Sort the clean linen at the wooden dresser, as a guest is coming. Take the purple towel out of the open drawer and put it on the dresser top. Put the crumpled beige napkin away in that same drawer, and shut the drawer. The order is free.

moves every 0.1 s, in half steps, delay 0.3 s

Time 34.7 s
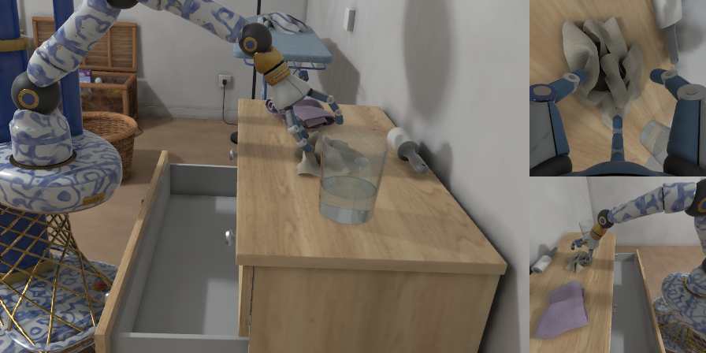C524 R540604541561579491539460417098t500444647i550529646m449529647e424531564

R506502499t500502500i495497500m504498500
R506500499t500503500i495497500m504498500
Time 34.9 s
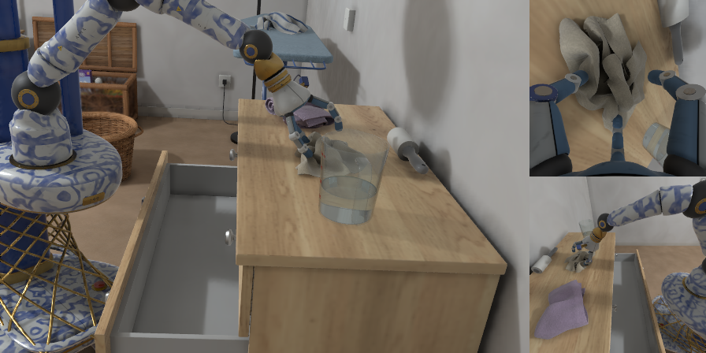C524 R540606541561578491539460417094t500445647i547527646m451528647e426532564

R504502498t500503500i495497500m504498500
R503502500t500504500i496497500m504498500
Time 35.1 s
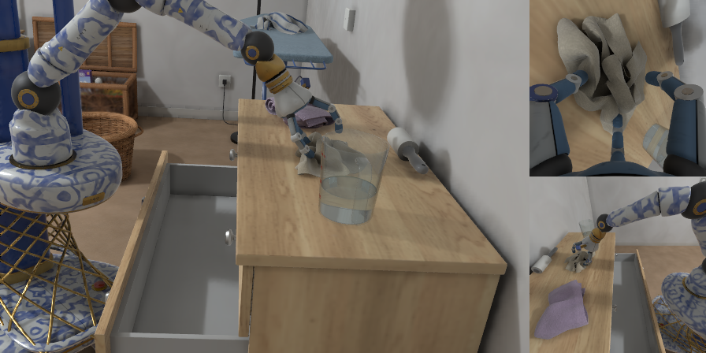C524 R541607541561579491539460417091t500445647i544526646m454527647e426533564

R504502501t500505500i496498500m504497500
R504502501t500505500i496498500m504497500
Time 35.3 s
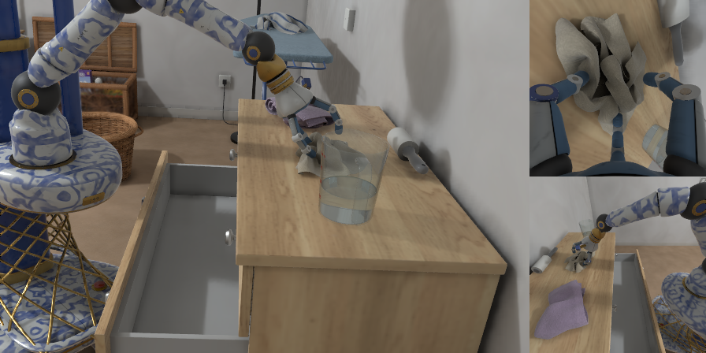C524 R542607541561579491539460417085t500447647i542524646m456526647e427533563

R506502499t500505500i496498500m504497500
R504502498t500505500i496498500m504498500
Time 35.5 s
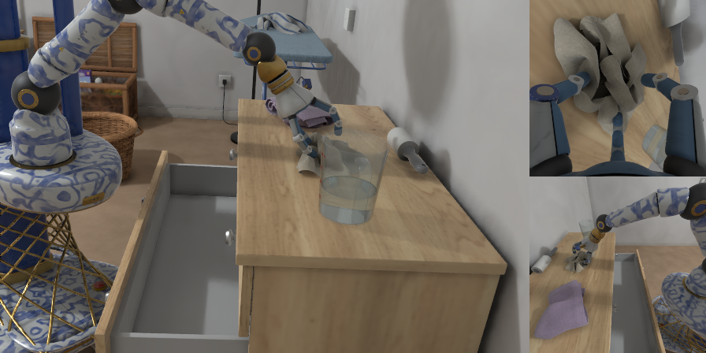C524 R542607541561578491539460417080t500449647i539522646m458525647e427534563

R504502498t500505500i496498500m505498500
R506500499t500505500i496498500m505498500
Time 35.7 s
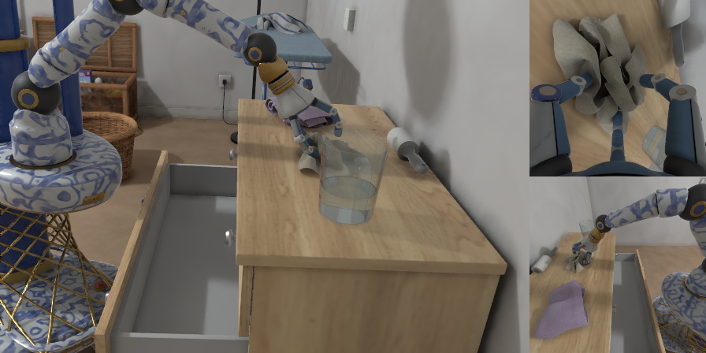C524 R543608541561579491539460417075t500452647i537521646m460523647e428534563

R506502499t500505500i496498500m505497500
R504502498t500505500i496498500m505497500
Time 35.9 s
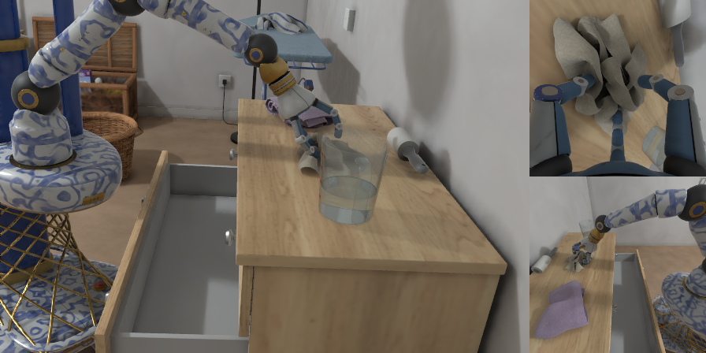C524 R543608540561579491539460417069t500455647i535520646m462522647e428535563

R504502498t500505500i496498500m505497500
R504502501t500505500i496498500m505497500
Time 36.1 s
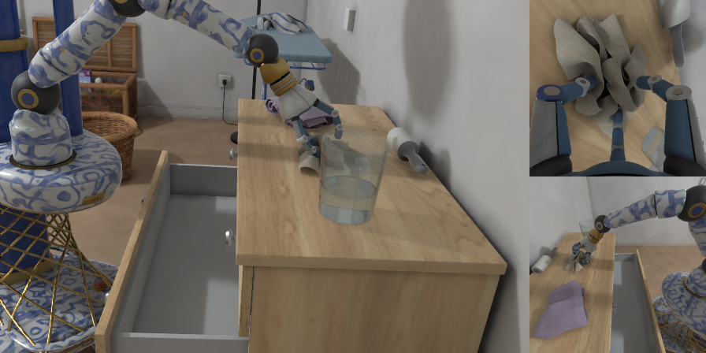C524 R544608540561579491539460417064t500458647i533519646m465521647e429535563

R504502501t500505500i496498500m505497500
R506502499t500505500i496498500m505497500
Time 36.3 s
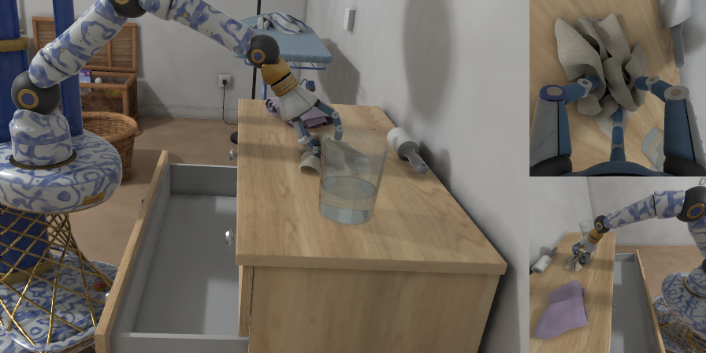C524 R544608540561579491539460417058t500461647i530518646m468519647e429535563

R504502498t500505500i496497500m505497500
R504502498t500505500i496497500m505497500
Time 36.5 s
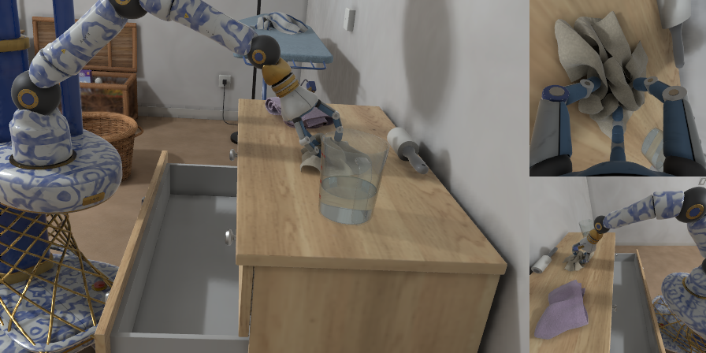C524 R545609540561578491539460417052t500464647i528517646m471517647e430536563

R504502498t500505500i496497500m505497500
R506502499t500505500i496498500m505497500
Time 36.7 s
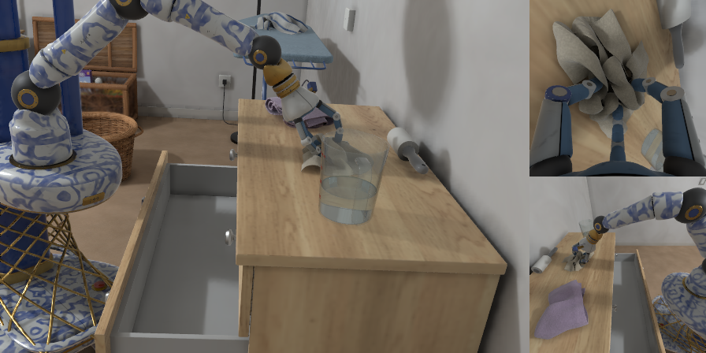C524 R545609540561579491539460417046t500468647i526515646m473516647e430536563

R504502501t500505500i496498500m505497500
R503502500t500505500i496498500m505497500
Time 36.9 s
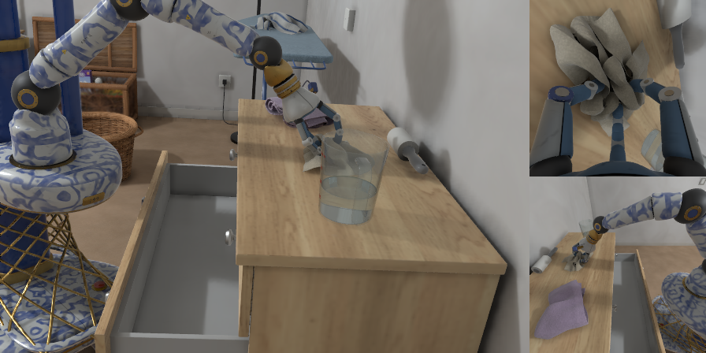C524 R546609540561579491539460417040t500471647i524514646m476514647e431537563

R504502498t500505500i496498500m505497499
R504502498t500505500i496498500m505497499
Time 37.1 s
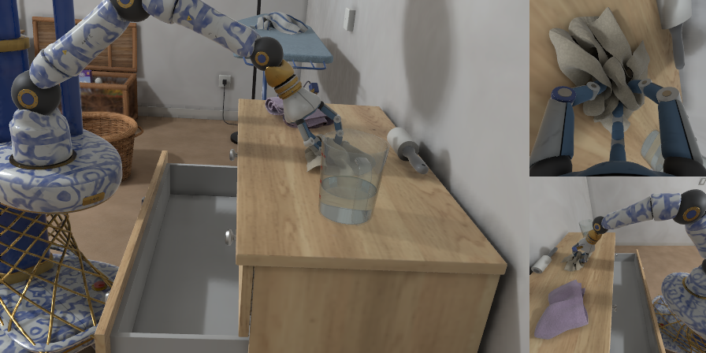C524 R546609540561578491539460417034t500474647i521512646m479512647e431537563

R506502499t500505500i496498500m505497500
R506502499t500505500i496497500
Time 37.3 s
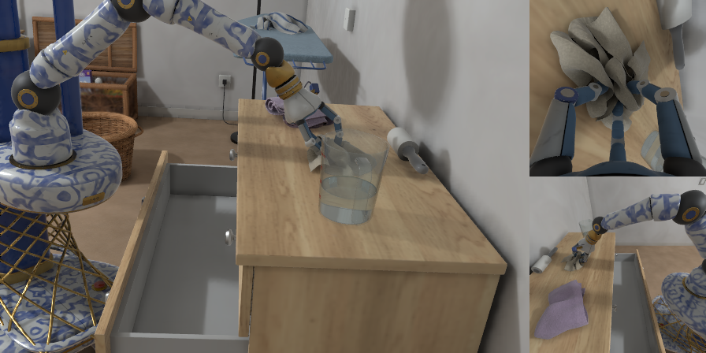C524 R547610540561578491539460417028t500477647i519511646m482511647e431538563

R504502498t500505500i496497500m504497500
R503500500t500505500i496497500m505497500
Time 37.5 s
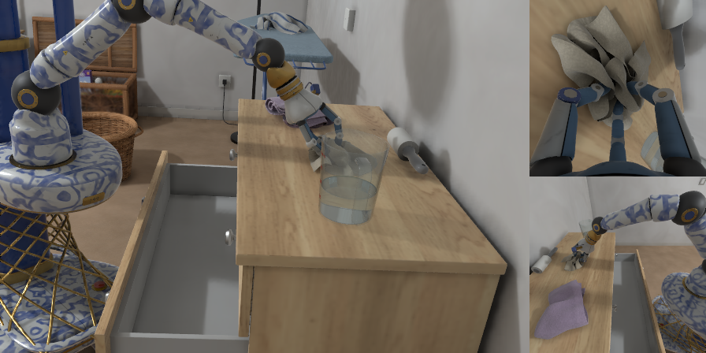C524 R547610540561579491539460417023t500480647i517510646m484509646e432538563

R500496500t500506500i496497500m505497500
R490474500t500506500i496497500m505497500
